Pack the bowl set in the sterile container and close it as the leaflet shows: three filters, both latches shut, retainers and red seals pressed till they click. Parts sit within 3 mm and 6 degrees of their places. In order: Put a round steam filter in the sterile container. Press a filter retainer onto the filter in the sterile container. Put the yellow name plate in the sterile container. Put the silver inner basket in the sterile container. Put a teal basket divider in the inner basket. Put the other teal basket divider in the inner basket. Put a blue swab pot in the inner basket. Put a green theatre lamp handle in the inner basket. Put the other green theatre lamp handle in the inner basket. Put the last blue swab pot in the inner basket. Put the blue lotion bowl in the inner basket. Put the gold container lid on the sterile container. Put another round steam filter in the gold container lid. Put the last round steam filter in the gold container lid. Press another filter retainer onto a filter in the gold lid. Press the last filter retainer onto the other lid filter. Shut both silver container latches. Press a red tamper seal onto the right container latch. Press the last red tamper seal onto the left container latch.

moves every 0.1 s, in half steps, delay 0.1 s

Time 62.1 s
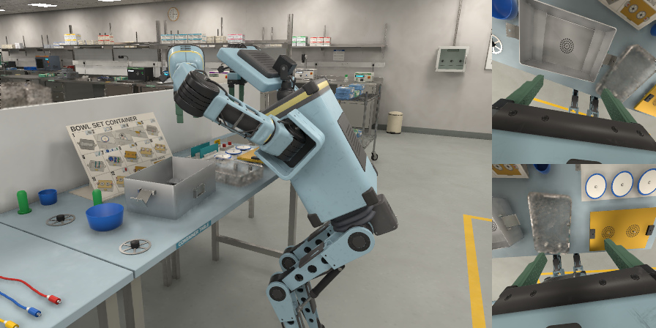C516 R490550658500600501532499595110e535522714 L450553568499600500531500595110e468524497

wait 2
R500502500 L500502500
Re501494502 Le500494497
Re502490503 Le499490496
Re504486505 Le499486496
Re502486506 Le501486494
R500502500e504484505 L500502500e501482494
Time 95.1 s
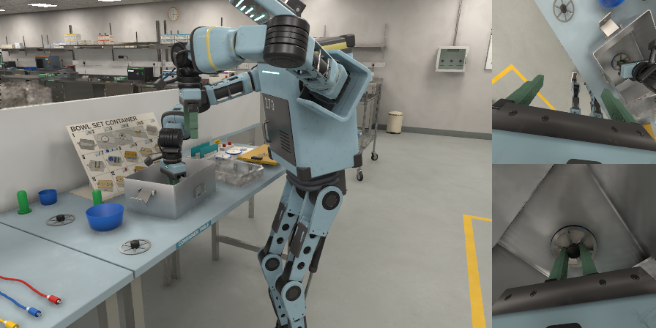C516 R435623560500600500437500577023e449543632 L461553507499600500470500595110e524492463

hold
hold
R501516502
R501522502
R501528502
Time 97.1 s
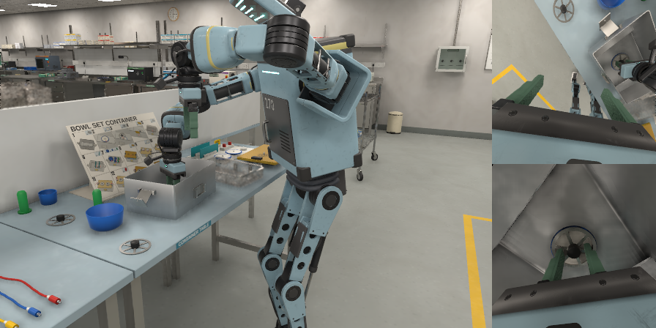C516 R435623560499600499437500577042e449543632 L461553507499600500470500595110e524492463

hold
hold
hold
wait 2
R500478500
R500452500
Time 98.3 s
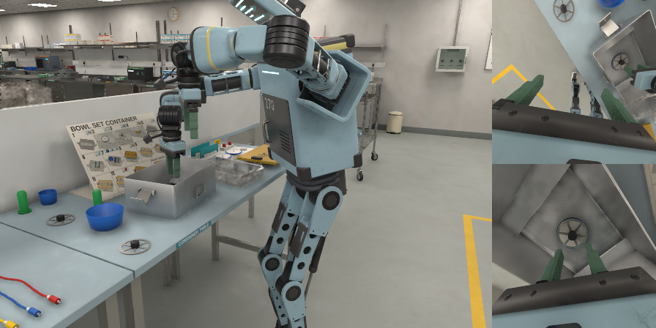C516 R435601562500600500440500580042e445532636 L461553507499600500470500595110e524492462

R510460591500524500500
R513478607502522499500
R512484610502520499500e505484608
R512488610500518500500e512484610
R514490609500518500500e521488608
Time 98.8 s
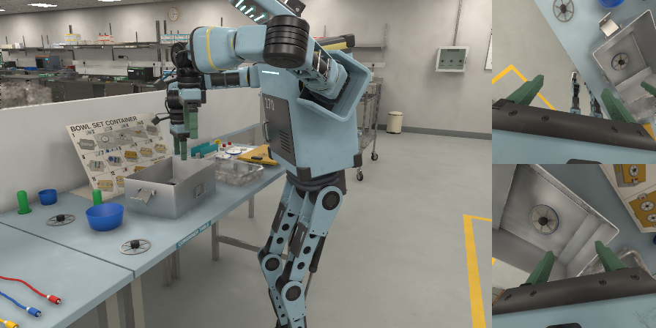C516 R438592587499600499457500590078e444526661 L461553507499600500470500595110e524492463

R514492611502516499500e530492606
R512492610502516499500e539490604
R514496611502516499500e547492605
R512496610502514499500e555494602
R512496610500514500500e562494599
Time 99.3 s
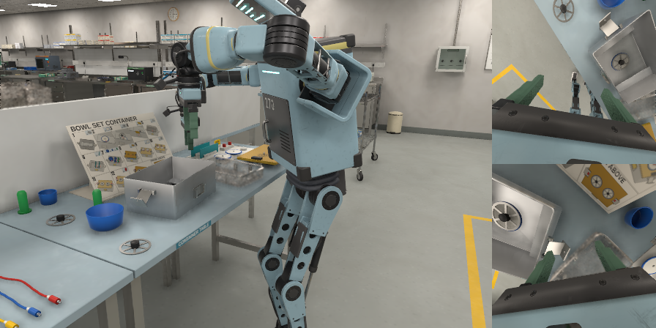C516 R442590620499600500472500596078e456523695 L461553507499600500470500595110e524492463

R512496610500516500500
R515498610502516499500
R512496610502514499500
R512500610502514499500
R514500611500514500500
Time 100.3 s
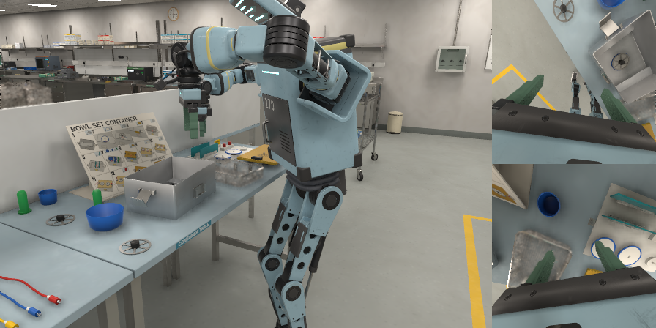C516 R449589676499600499497501600078e499521730 L461553507499600500470500595110e524493462

R514504609503516500500e582504517
R514504609503516500500
R514504609502514499500
R512502610500514500500
R512506610500516500500e550500502
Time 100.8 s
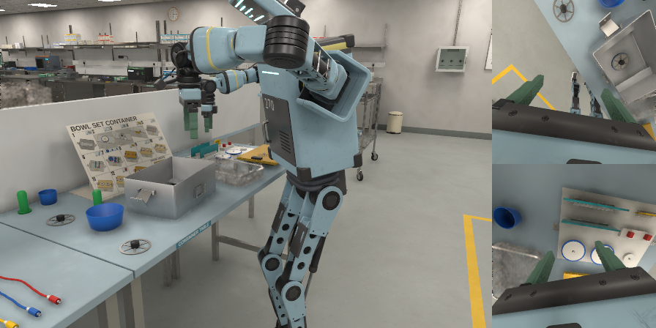C516 R452590705499600500511500599078e521520734 L461553507499600500470500595110e524493462

R514508611500516500500e541504501
R514508609501516502500e533502500
R513508607503518500500e520500500
R514510609502520499500e512502499
R512512610500520500500e504504499
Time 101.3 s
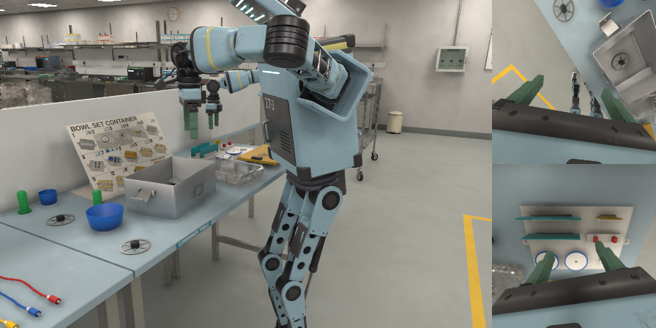C516 R456592735499600500526500596078e531520734 L461553507499600500470500595110e524492463

R513518604501522502500
R509532587501524502500
R509548564502524499500
R503550533502514499500
R500544510
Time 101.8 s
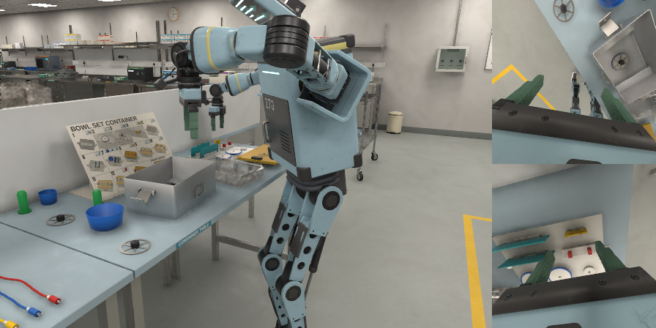C516 R459601758500600500546500589078e529522734 L461553507499600500470500595110e524493462

R500530500
R502516499
hold
hold
hold
hold
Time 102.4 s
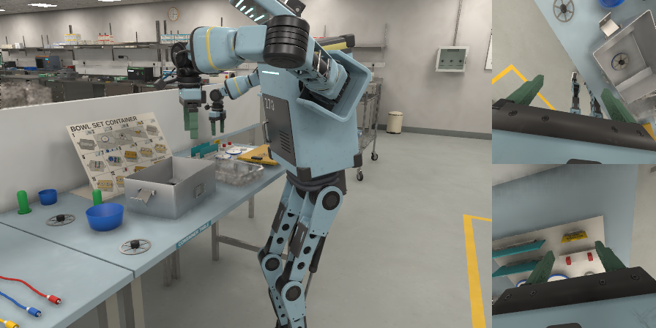C516 R458606758499600501546500589078e526522734 L461553507499600500470500595110e524493462

hold
R500518503501502502500
R498536504
R498546504e482514499
R498546501
R500536500
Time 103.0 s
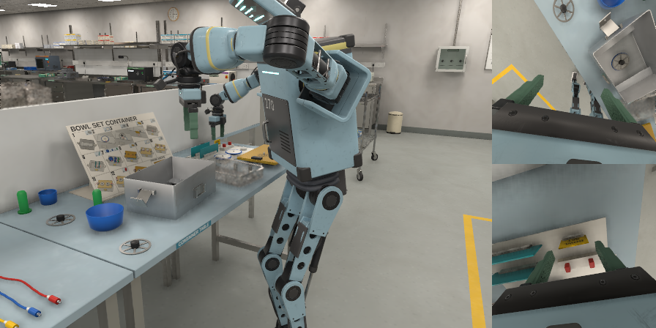C516 R458614759499600501547500588078e524524734 L461554507499600500470500595110e524493462

R500524500
R501512502
R500504500
hold
R500500500500500500460
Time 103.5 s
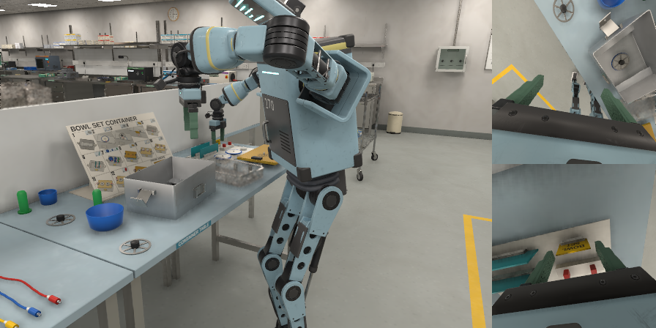C516 R458618759499600501547500588078e521525734 L461553507499600500470500595110e524493462

R500500500500500500460
R500500500500500500460
R499500498500500500490
R500500500500500500490
R500500500500500500490
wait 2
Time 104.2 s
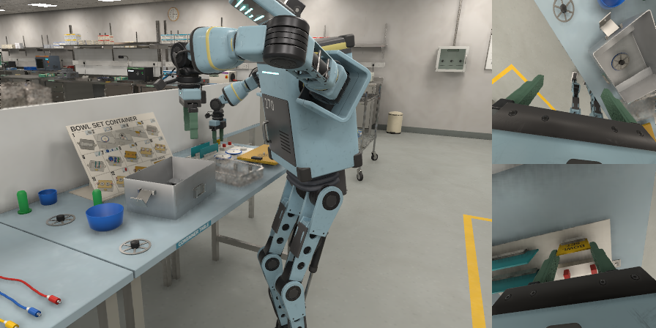C516 R458618759499600501547500588059e521525734 L461553507499600500470500595110e524493462

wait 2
R500478500
R499454496
R498436481
R493430462
R486434437499498498500e526494500
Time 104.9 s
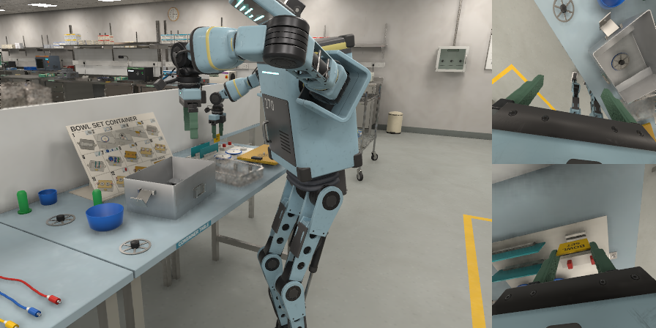C516 R458608756498600501547500588059e525523734 L461553507499600500470500595110e524493462

R482446415
R480456404498498501500
R481462398
R481466398499498498500
R480472396499498498500e477502500
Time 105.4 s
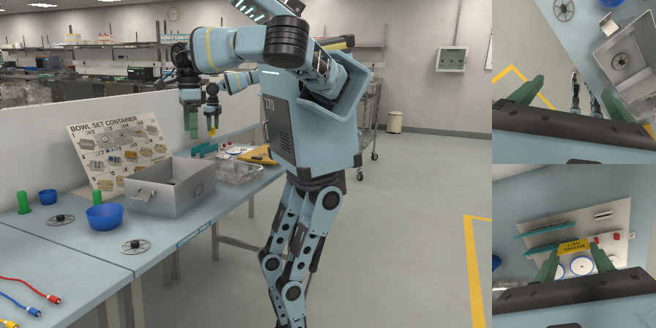C516 R453595732498600501545500589059e529521734 L461554507499600500470500595110e524493463

R480476394e470506501
R480476394498498501500e460504498
R483478394e455500497
R486484394499498498500e445502495
R485480393
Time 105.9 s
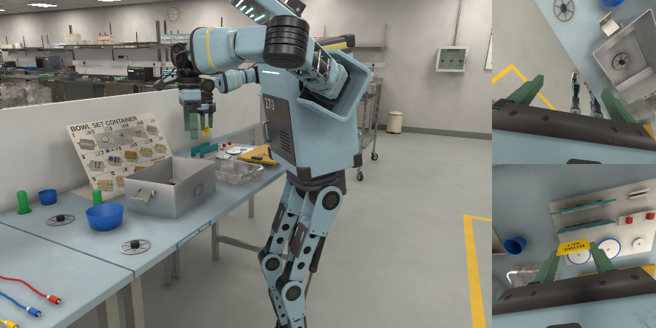C516 R449588704498600500544500590059e520521734 L461554507499600500470500595110e524493463

R487482393500498500500
R490484393
R492486392497498500500
R493486391497498500500
R496486391
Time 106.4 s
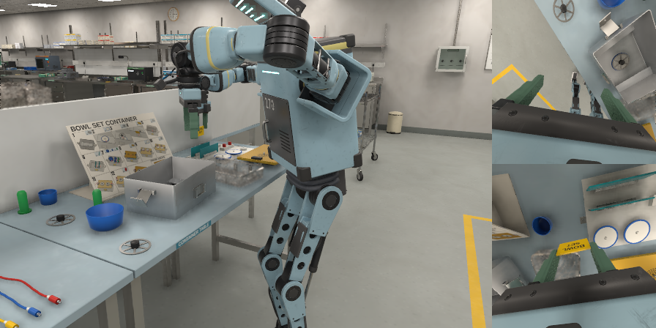C516 R446584675499600500543501591059e502521731 L461553507499600500470500595110e524492463

R499488392500498500500
R500490393
R501490390e408492445
R503490391498498501500
R506490391
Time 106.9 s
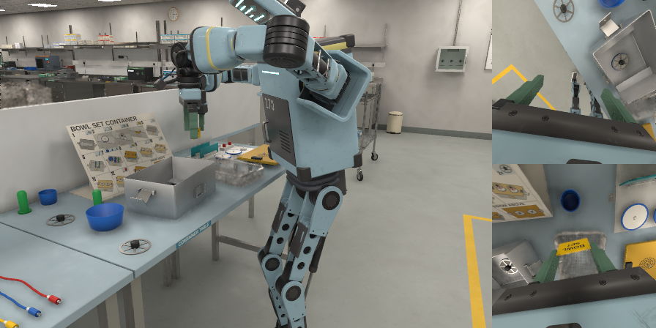C516 R446581646499600500542501591059e478520719 L461554507499600500470500595110e524492463

R509490391499498498500
R510492393499498498500
R512494392e432492406
R515494392e440490400
R516494391498498501500e447494397
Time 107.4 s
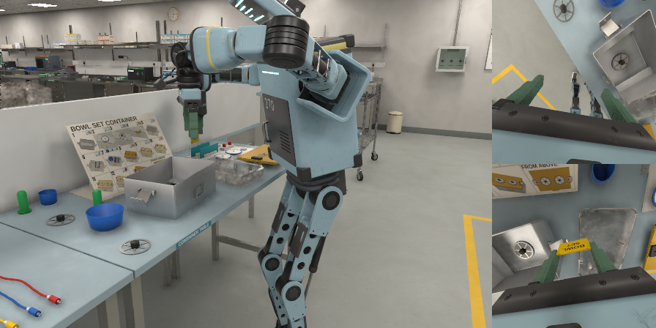C516 R449579617499600500540500592059e456519696 L461553507499600500470500595110e524493462

R519496391e453498395
R519496391500498500500e462498393
R520496393e471500391
R521498394497498500500e481500391
R524502395497498500500
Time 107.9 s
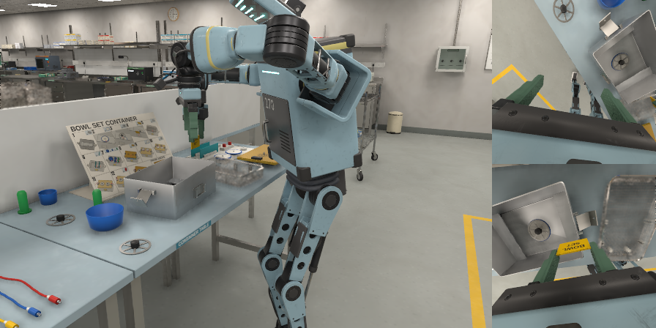C516 R454577588499600500539500592059e445517667 L461553507499600500470500595110e524492463

R523500393498498501500
R524502395500498500500
R525508396500496500500
R525518399e518508400
R523532409498498501500e521514410
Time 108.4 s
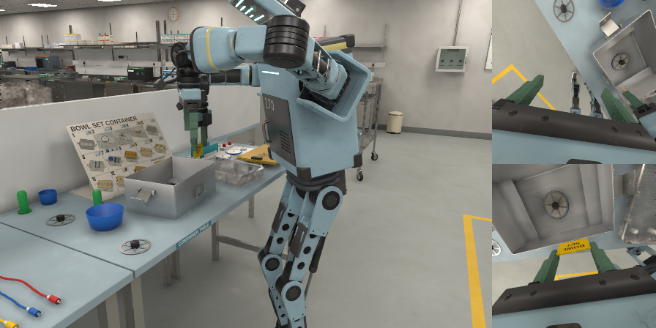C516 R460579559500600500537500593059e444519637 L461553507499600500470500595110e524492463

R512562445498498501500e516534446
R504588482e508550481
R498580501e503542500
R498556504
R498530501
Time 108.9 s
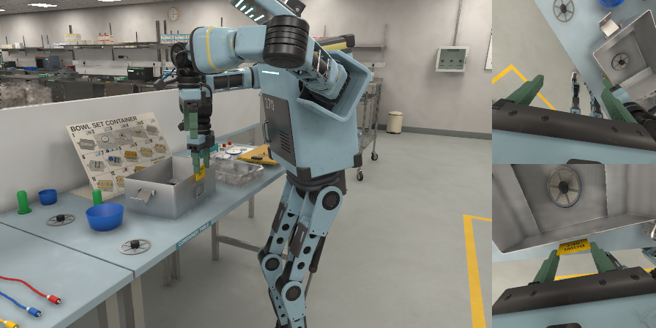C516 R463596550499600500536501593059e448528624 L461554507499600500470500595110e524493463

R500516500
hold
hold
hold
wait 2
R498512504499498498500
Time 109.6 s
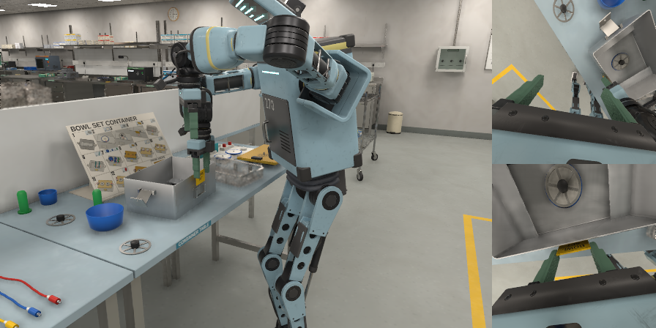C516 R463599550499600500536501593059e448530624 L461553507499600500470500595110e524492462

R496522508
R496520508
R497508502
hold
R498502501
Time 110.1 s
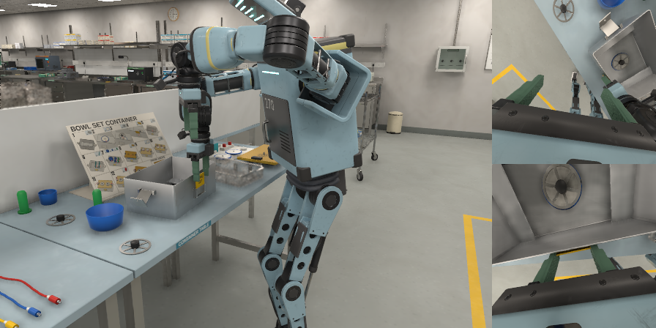C516 R462602551500600499535501594059e448532626 L461553507499600500470500595110e524493462

R498500501
R498500501
R499500498504500499500
R499502498506500498500
R499504498508500497500
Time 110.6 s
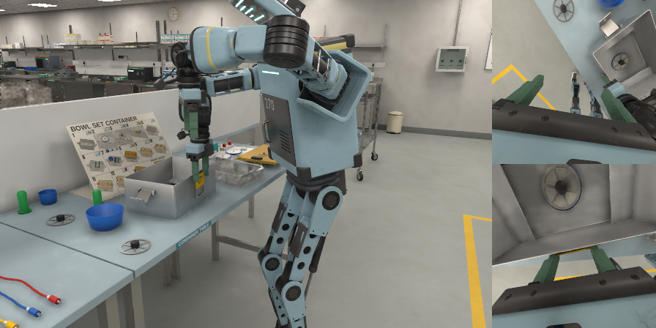C516 R462603551500600501535499594059e448532625 L461553507499600500470500595110e524492462

R499504498506500498500
R500502497504500499500
R500500497
R499500498
R499500498
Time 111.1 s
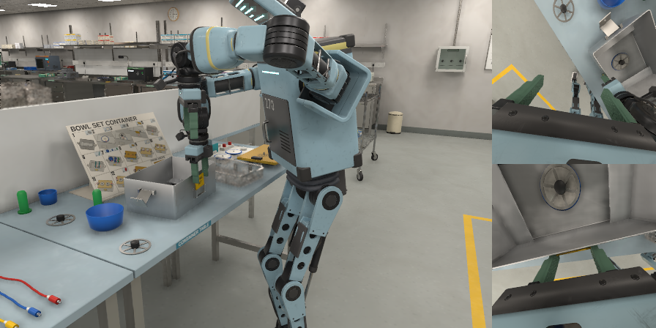C516 R461603550502600505535495594059e449533622 L461553507499600500470500595110e524492462

R499502498498500501500
R500504500496500501500
R501506502494500502500
R501506502494500502500
R501504502
hold
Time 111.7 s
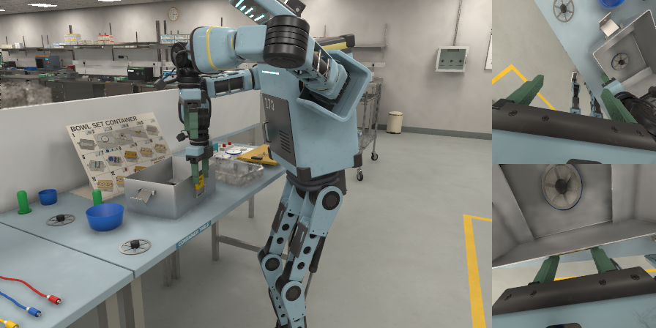C516 R462604550501600501535499594059e449533624 L461553507499600500470500595110e524492462

hold
R500510500
R501520502498500501500
R501524502
R501522502498500501500
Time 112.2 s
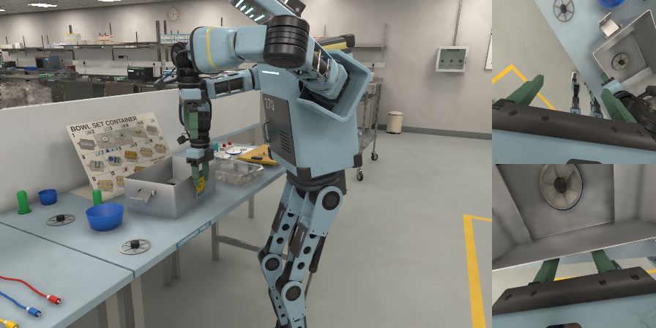C516 R462607551500600500535500594059e449535624 L461553507499600500470500595110e524492462

hold
R500504500
hold
hold
R500500500500500500513
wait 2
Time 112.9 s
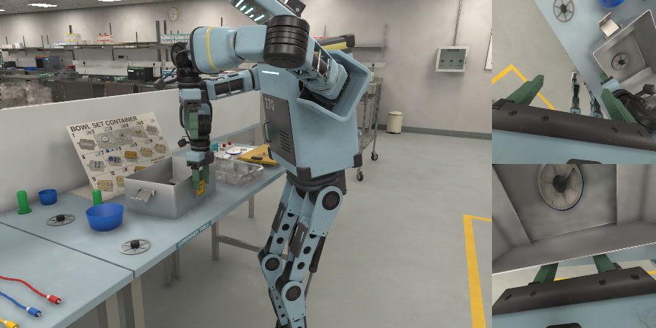C516 R462609551500600500535500594063e449536625 L461553507499600500470500595110e524492462

hold
hold
hold
R506478498
R512454496e496470498
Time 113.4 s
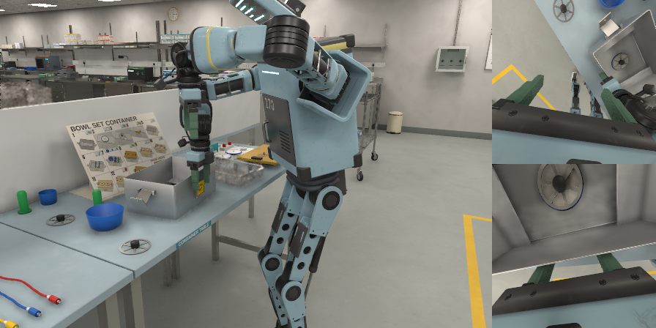C516 R462609551500600500535500594072e449536625 L461553507499600500470500595110e524492462

R509432495500498500500e493456501
R504426499500496500500e492456503
R501444502500484500500
R498468504500470500462
R499484506500462500500
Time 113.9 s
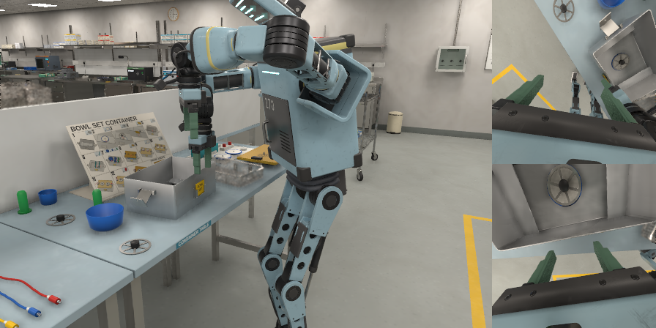C516 R464594550499600499530501595072e448527625 L461553507499600500470500595110e524492462

R499488508500462500500
R500490510500464500500
R500490513500462500500
R501490514500462500500
R500492516500462500500
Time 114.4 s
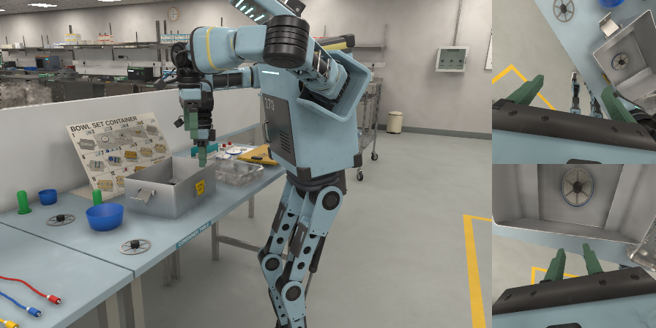C516 R464590552499600499495501600034e447525628 L461553507499600500470500595110e524493462

R500494516500462500500e495488514
R501494517500464500500
R502494519502464499500
R500494520502462499500
R500496520500462500500
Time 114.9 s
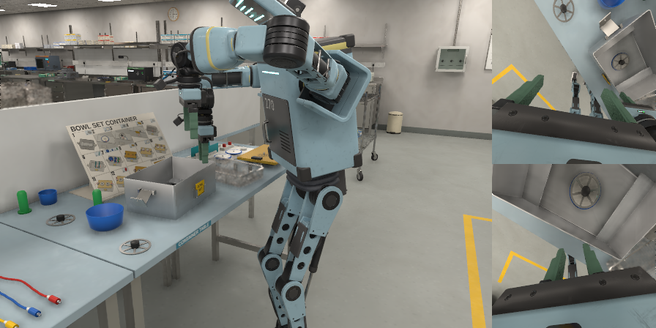C516 R464589557500600499461501592034e445523632 L461553507499600500470500595110e524493462

R499496521500462500500
R499496521500464500500
R500498523500464500500
R502500522500462500500
R502500522500462500500e498490520
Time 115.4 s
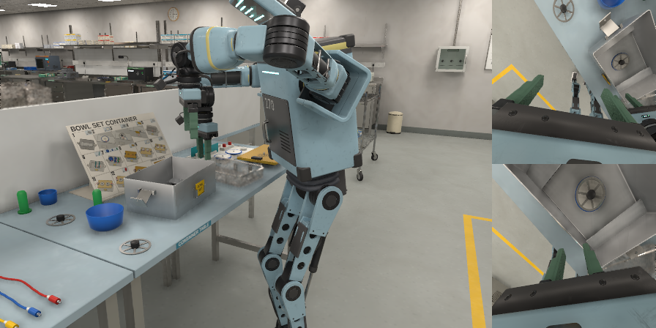C516 R464587563500600498432501573034e444522637 L461553507499600500470500595110e524493462

R501498524501462502500
R501498524500462500500
R501500524500464500500
R498500524500464500500
R500500526500462500500
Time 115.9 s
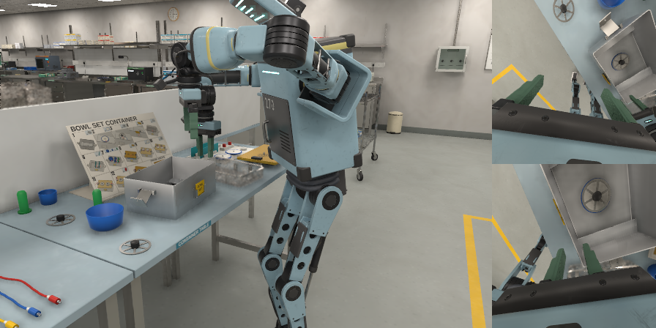C516 R464587569500600498411501545034e444521643 L461554507499600500470500595110e524492463

R501502524500462500500
R500502526500464500500
R500502526500464500500
R500502526501462502500
R501502524501462502500
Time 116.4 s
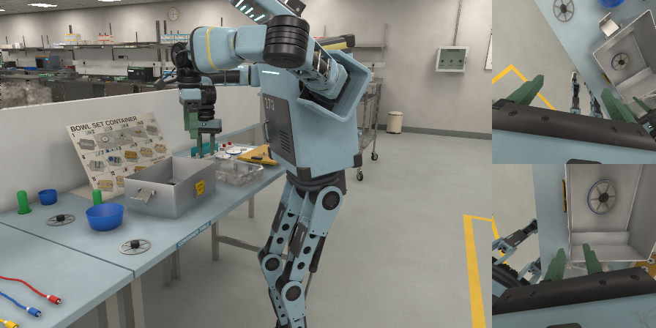C516 R464588576500600498401500512034e443521650 L461553507499600500470500595110e524492463

R500502526500462500500e500492523
R501504527500462500500
R501504527500464500500
R503504526500464500500
R500504526500462500500
